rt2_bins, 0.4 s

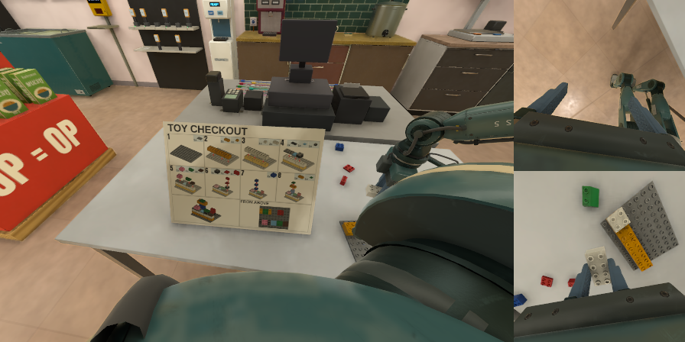R 217 -513 95, 0 0 -100, -64 77 0, 31. L 261 400 247, 0 0 -100, 0 -100 0, 110. Base. Head -29 45. Camera 101 -39 502, 62 -34 -70, -48 -88 0

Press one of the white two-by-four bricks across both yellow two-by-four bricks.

0 95 159 120 128 128 182 255 128 128 128 128 128 128 0 128 128 128 128 128
